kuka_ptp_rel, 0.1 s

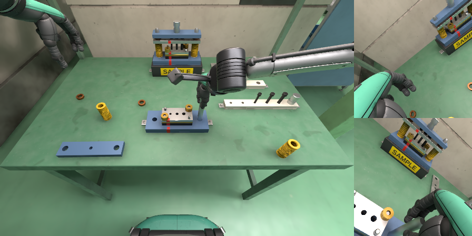R joints 117 42 -115 124 55 -69 93, 477 -83 117, 3 0 -100, 100 -1 3, 9, tips 15 34 124, 24 58 126, 5 58 125, -10 43 56, -22 42 51. L joints 94 71 -66 113 -107 82 -140, 516 287 260, -1 0 -100, -100 0 1, 71, tips 15 -4 124, 24 -89 125, 6 -89 125, -10 -40 66, -21 -39 59. Torso joints 240. Base. Head 0 44. Camera 135 0 465, 62 0 -78, 0 -100 0

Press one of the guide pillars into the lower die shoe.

R: PTP_REL {A1 0.18, A2 0.00, A3 0.21, A4 0.02, A5 0.31, A6 -0.16, A7 -0.16}
R: GRIP(10.7)
R: SET_index({index_x -0.2, index_y 1.4, index_z 0.2})
R: SET_middle({middle_x 0.0, middle_y 1.2, middle_z 0.2})
L: PTP_REL {A1 -0.01, A2 0.14, A3 0.03, A4 0.14, A5 0.04, A6 -0.03, A7 0.02}
L: GRIP(70.5)
